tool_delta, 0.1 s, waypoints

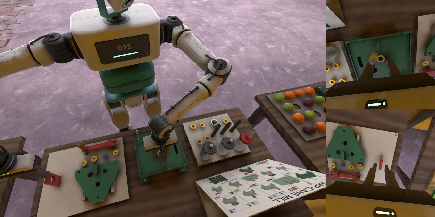R -479 641 121, 0 100 0, -97 0 -25, 30. L -1 685 234, 0 100 0, -97 0 -26, 40. Base. Camera 760, 1 81 59, 100 -2 0

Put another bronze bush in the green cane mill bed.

R500499499500500499500 L500500468501500500500 B500500500
